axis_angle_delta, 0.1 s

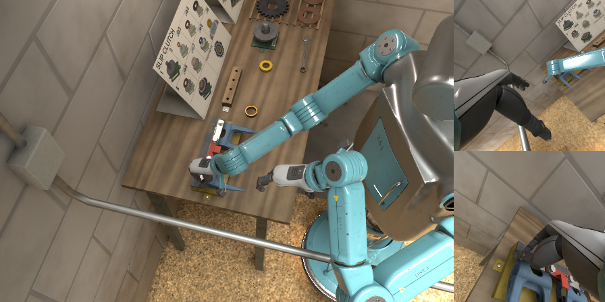R 613 -167 931, 5 -1 -100, 81 -59 4, 0, tips 20 42 122, 16 56 125, 7 45 63. L 408 61 1263, 0 0 -100, -90 43 0, 96, tips 15 12 123, 21 -106 124, 4 -107 125. Base. Camera 584 468 2256, -5 -48 -88, -98 18 -5

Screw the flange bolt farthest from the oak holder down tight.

right position: -0.2 -0.5 -0.1; rotation: -0.16 0.12 -0.98 2.5; thumb: -0.1 2.0 -1.0; index: 0.5 -2.7 -1.4; middle: 0.0 0.0 0.0
left position: -0.1 -0.1 0.0; thumb: 0.0 0.0 0.0; index: 0.0 -0.1 0.0; middle: 0.0 0.0 0.0
